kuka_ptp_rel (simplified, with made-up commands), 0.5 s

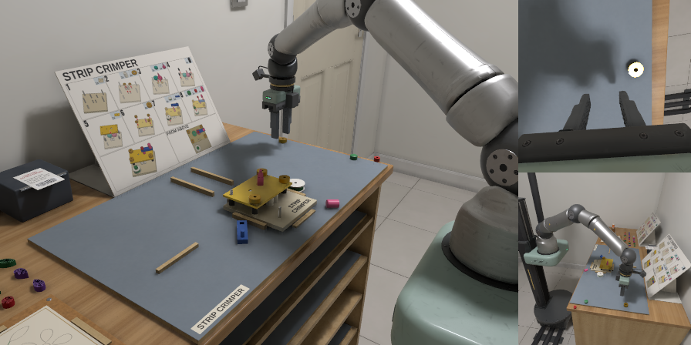R joints 26 57 -5 61 4 63 -26, 634 -315 66, -1 0 -100, -7 -100 0, 41. Torso joints 496. Base. Camera 23 670 486, 51 -74 -43, -82 -57 1

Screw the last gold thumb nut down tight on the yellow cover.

PTP_REL {A1 4.47, A2 11.30, A3 3.38, A4 -19.83, A5 -3.15, A6 8.05, A7 -18.51}
